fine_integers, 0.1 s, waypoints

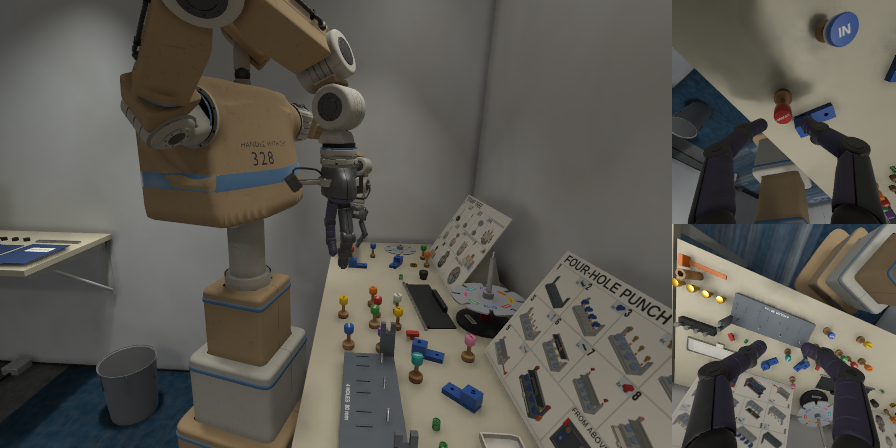R 345 -250 1089, 1 0 -100, -57 82 0, 40, tips 0 -29 146, 0 28 147. L 157 512 857, -5 -20 -98, 97 -26 0, 38, tips 0 27 146, 0 -27 146. Base. Camera 519 -790 1291, -30 92 -26, 95 32 1
34455,-24953,108926,-9393,29916,-21,4015,0,-2875,14649,0,2800,14657,15724,51171,85737,23839,18330,-2490,3790,0,2717,14557,0,-2732,14637,0,0,0

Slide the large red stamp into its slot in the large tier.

34454,-24932,108932,-9368,29970,101,4044,0,-2873,14654,0,2842,14678,15888,51128,84066,23839,18327,-2450,3771,0,2724,14556,0,-2706,14630,1,-3,-1
